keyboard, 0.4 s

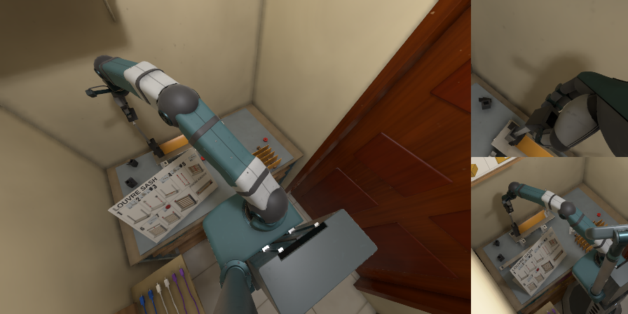R -489 514 536, 1 97 -26, -59 21 78, 29, tips 15 25 124, 23 69 125, 6 69 125. Base. Camera 1695, 0 86 51, 100 0 0

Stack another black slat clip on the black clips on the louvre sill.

> a1 f21 s2 q1 x15
